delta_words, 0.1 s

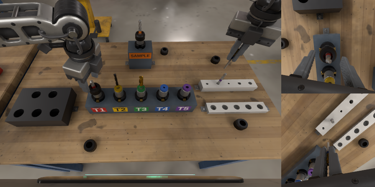R 299 309 343, 1 100 0, 87 -1 -49, 5. L -164 358 278, -14 99 4, 26 0 97, 53. Base. Head 0 57. Camera 519, 0 84 54, 100 0 0

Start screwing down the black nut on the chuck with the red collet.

R left 52 up 1 near 14 tipaway 0 close 5 L right 1 down 3 ccw 9 tipright 2 B500500500 E500500
